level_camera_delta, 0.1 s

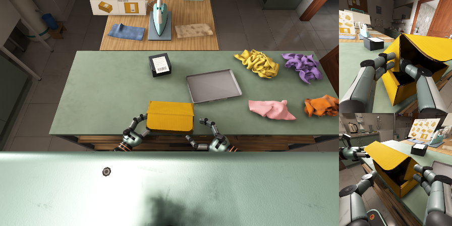R 115 627 201, -71 26 65, 67 -4 74, 80, tips 0 -49 145, 12 48 147, -12 48 147. L -107 665 269, 53 4 85, 85 -9 -52, 2, tips 0 10 146, 12 -8 147, -12 -9 147. Base. Head 0 66. Camera 1627, 0 91 41, 100 0 0

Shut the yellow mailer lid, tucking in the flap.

R487474494495475485501t500501501i500500500m500500500 L500500500500500500499t500491496i500501500m500505499 B500500500 E501500
